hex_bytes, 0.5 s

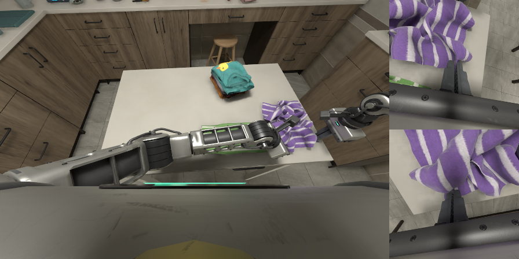R 499 478 221, 0 100 0, -6 0 100, 2. L 336 472 181, 74 67 8, 16 -5 -99, 3. Base. Head 0 62. Camera 1332, 0 88 47, 100 0 0

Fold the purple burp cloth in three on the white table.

7F7804772802811805FFF8497EF7BB78880E7FDFDE800800800800800
